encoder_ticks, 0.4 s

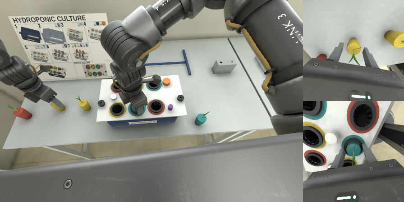R joints 107 -8 -110 114 -62 7 94, 368 23 963, 0 0 -100, -90 -44 0, 52. L joints 105 53 -126 112 -65 0 -65, 457 390 912, 0 0 -100, -52 -85 0, 58. Torso joints 766. Base. Camera 115 -8 1444, 49 -6 -87, -12 -99 0
3269,1961,791,3345,1337,2128,3121,52,3242,2649,616,3320,1311,2045,1304,58,766,0,0,2048

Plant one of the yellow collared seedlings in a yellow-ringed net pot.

3268,1961,791,3345,1337,2128,3121,52,3242,2649,616,3320,1312,2045,1304,22,766,0,0,2048
